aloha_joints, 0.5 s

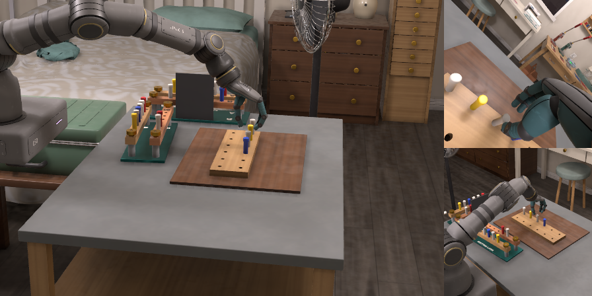R joints 6 64 47 66 -82 47 67, 653 176 85, 0 -1 -100, 99 -10 0, 28, tips 13 19 104, 17 59 106, 3 60 105. Torso joints 515. Base. Camera 834 -1588 662, -13 93 -34, 99 15 2
[0.100, 1.117, 0.820, 1.151, -1.433, 0.819, 1.171, 0.35, 0.013, 0.019, 0.104, 0.017, 0.059, 0.106, 0.003, 0.060, 0.105, 0.515, 0.000, 0.000, 0.000]

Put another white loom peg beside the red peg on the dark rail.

[0.094, 1.131, 0.801, 1.161, -1.453, 0.797, 1.202, 0.24, 0.013, 0.024, 0.104, 0.017, 0.053, 0.106, 0.003, 0.055, 0.105, 0.515, 0.000, 0.000, 0.000]
